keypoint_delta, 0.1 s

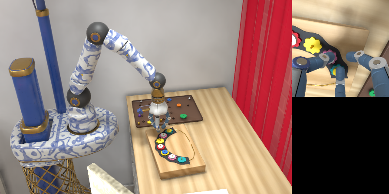R 29 946 1285, 1 100 0, 16 0 99, 25, tips 0 -20 146, 18 10 147, -18 10 146. Base. Camera 1871, -2 52 86, 100 4 0

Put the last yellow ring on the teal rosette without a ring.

R486506546496501508502500498t500500500i500500500m499501500
